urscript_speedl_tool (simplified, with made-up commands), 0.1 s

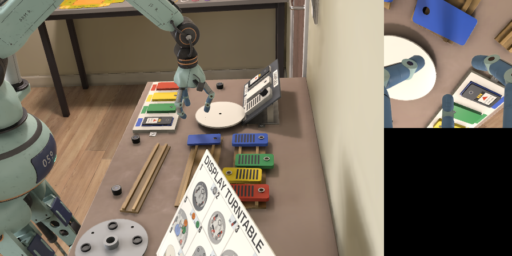R -65 702 1246, 0 100 1, -99 -1 14, 71, tips 0 -43 147, 38 22 147, -38 21 147. Base. Camera 803, -5 53 85, 100 10 0

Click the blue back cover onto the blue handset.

speedl(in_tool([0.006, -0.001, 0.000, 0.00, -0.01, -0.04]), a=5)
rq_move(127)
set_thumb([0.000, 0.000, 0.000])
set_index([0.000, 0.000, 0.000])
set_middle([0.000, 0.000, 0.000])
set_base([0.000, 0.000, 0.00])
